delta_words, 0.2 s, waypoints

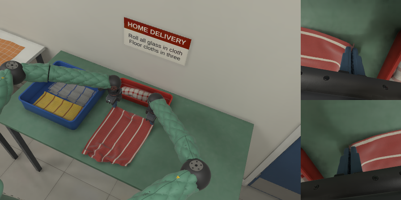R 111 1242 829, 0 100 0, -44 0 -90, 2. L -126 1243 945, 0 100 0, 44 0 90, 2. Camera 2140, 6 78 63, 100 -8 0

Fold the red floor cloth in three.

R right 7 down 12 away 16 tipaway 0 open 1 L right 7 down 11 away 15 tipaway 0 open 1
